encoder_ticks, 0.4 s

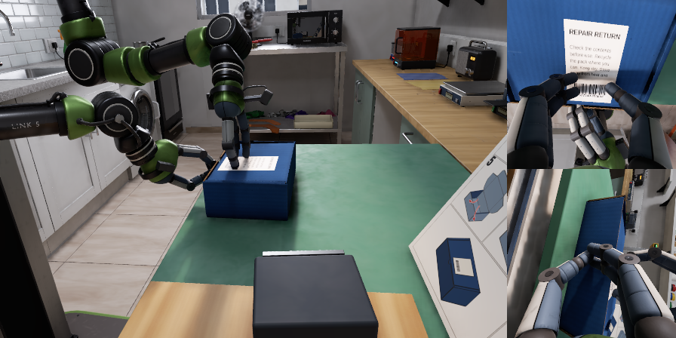R joints -43 -9 95 0 -60 0, 441 118 46, 67 62 -41, 30 28 91, 0, tips 0 -6 144, 12 2 146, -12 3 146. L joints -7 5 98 39 -91 103, 510 99 89, 8 0 -100, 4 -100 0, 39, tips 0 29 146, 12 -28 146, -12 -25 146. Torso joints 699. Base. Camera 699 -577 351, -21 90 -38, 98 21 -5
1555,1950,3123,2048,1365,2051,0,0,-6,144,12,2,146,-12,3,146,1967,2104,3166,2491,1015,3215,39,0,29,146,12,-28,146,-12,-25,146,699,0,0,2048

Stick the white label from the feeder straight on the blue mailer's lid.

1556,1951,3124,2048,1364,2051,0,0,-6,144,12,2,146,-12,3,146,1964,2072,3187,2492,1020,3216,44,0,30,146,12,-28,146,-12,-33,149,698,0,0,2048
